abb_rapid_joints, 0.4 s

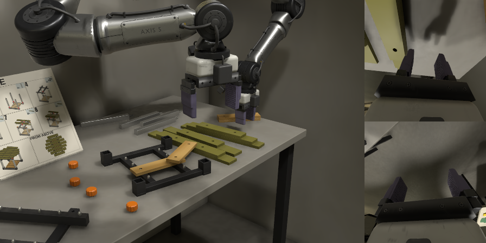R joints 51 35 -66 105 59 -97 62, 476 -152 1050, 0 0 -100, 0 100 0, 94. L joints -26 57 -59 117 2 -56 90, 33 296 802, 0 0 -100, -30 95 0, 48. Torso joints 536. Base. Camera 1157 -610 1317, -81 47 -35, 50 87 -1
T_ROB_R: MoveAbsJ [50.9,34.9,-66.2,105.4,59.5,-96.9,61.8], vmax, fine, tool0;
T_ROB_R: g_MoveTo 94.0;
T_ROB_L: MoveAbsJ [-25.6,57.4,-58.8,116.6,1.7,-55.7,90.5], vmax, fine, tool0;
T_ROB_L: g_MoveTo 48.0;
Set_torso [535.5];
Set_base [0.0,0.0,0.0];

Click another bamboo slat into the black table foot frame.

T_ROB_L: MoveAbsJ [-25.4,57.0,-58.6,117.3,2.0,-56.9,90.6], vmax, fine, tool0;
T_ROB_L: g_MoveTo 52.0;
Set_base [-0.1,0.0,0.0];
